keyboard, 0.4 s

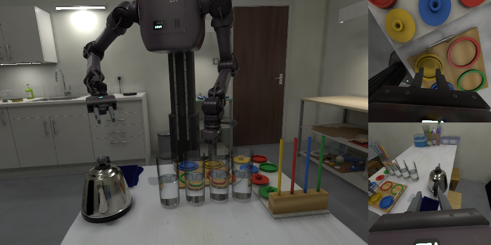R -303 156 811, 39 53 -75, -89 0 -46, 40. L 106 343 863, 0 100 0, -42 0 -91, 30. Base. Camera 395, -1 22 98, 100 4 0

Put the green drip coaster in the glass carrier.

L> d61 r41 s15 e5
